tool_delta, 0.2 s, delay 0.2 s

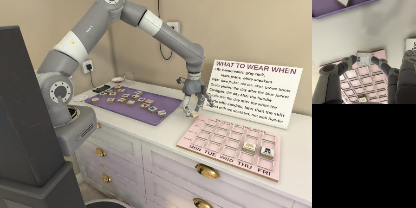R 168 456 819, 2 100 2, 78 -3 63, 41, tips 0 -33 176, 30 116 165, 0 31 178, -30 116 164. Base. Camera 533, -2 45 89, 100 4 0

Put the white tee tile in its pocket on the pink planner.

R416503513500501468485t500501500i500503497m500497499r500500500 B500500500
